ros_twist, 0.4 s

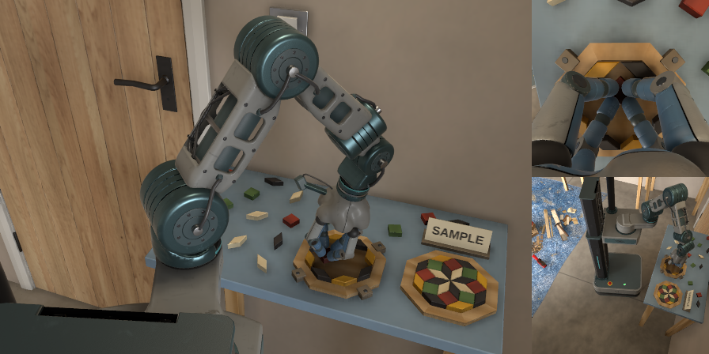R 425 -217 836, 6 21 -98, 48 -86 -15, 13, tips 0 -16 157, 16 0 157, 0 16 156, -15 0 156. Base. Camera -432 -164 1626, 81 7 -58, 8 -100 -1

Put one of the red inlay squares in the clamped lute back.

twist: {linear: {x: 0.010, y: 0.038, z: -0.001}, angular: {x: 0.00, y: 0.00, z: 0.00}}
gripper: {position: 0.012}
thumb: {thumb_x: 0.000, thumb_y: 0.000, thumb_z: 0.000}
index: {index_x: 0.000, index_y: 0.000, index_z: 0.000}
middle: {middle_x: 0.000, middle_y: 0.000, middle_z: 0.000}
ring: {ring_x: 0.000, ring_y: 0.000, ring_z: 0.000}
cmd_vel: {linear: {x: 0.000, y: 0.000}, angular: {z: 0.000}}
